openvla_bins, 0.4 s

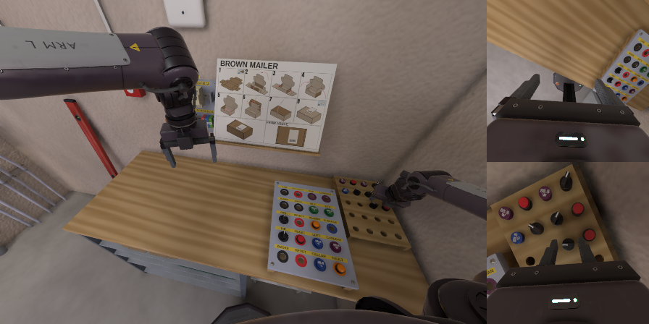R 617 176 740, 22 40 89, 85 36 -38, 40. L -148 -5 488, 0 72 69, 98 -12 13, 110. Base. Camera 734, 0 -72 -69

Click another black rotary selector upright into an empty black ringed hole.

128 143 142 128 128 128 94 128 128 128 128 128 128 255 128 128 128
